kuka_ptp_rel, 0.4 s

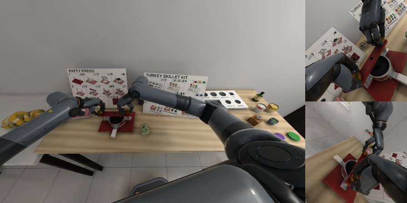R joints 46 35 -50 102 69 -65 -18, 537 33 130, 1 0 -100, 18 98 0, 21, tips 17 27 123, 25 65 125, 6 65 124, -13 42 58. L joints 34 67 -45 112 66 -49 9, 579 196 131, 0 -1 -100, -76 65 -1, 21, tips 16 -28 123, 25 -65 125, 6 -66 125, -13 -41 57. Torso joints 791. Base. Camera 126 -21 645, 65 -18 -74, -27 -96 0

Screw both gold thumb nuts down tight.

R: PTP_REL {A1 -6.98, A2 -3.04, A3 -2.73, A4 7.46, A5 -33.72, A6 -4.69, A7 44.95}
R: GRIP(6.4)
R: SET_thumb({thumb_x -0.1, thumb_y -3.5, thumb_z 1.2})
R: SET_index({index_x 0.0, index_y 1.0, index_z 0.4})
R: SET_middle({middle_x 0.0, middle_y 1.8, middle_z 1.0})
L: PTP_REL {A1 8.42, A2 -5.81, A3 1.24, A4 -15.77, A5 30.88, A6 -15.10, A7 -52.30}
L: GRIP(6.6)
L: SET_thumb({thumb_x 0.1, thumb_y 3.3, thumb_z 1.2})
L: SET_index({index_x 1.0, index_y -1.9, index_z 1.3})
L: SET_middle({middle_x 0.0, middle_y -1.8, middle_z 1.0})
L: SET_ring({ring_x -0.1, ring_y -1.0, ring_z -0.5})
